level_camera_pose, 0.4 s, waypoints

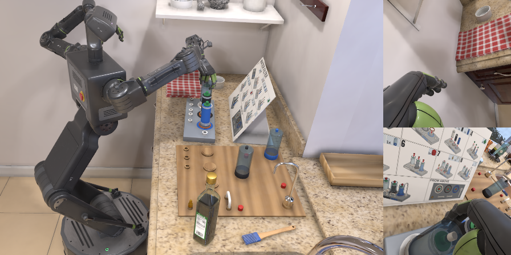R 136 868 1646, 0 100 0, 68 0 -73, 51, tips 12 13 124, 25 79 126, 6 79 125, -10 43 56, -22 41 51. L -388 772 1908, 1 100 0, -83 0 -55, 96, tips 15 12 123, 21 -106 124, 4 -106 125, -13 -107 122, -28 -104 102. Base. Camera 1022, 4 57 82, 100 -7 0
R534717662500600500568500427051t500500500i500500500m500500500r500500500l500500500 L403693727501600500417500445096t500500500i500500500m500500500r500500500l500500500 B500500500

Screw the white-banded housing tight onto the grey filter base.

R534717662500600500568500426053t500498500i500502500m500502500r500499500
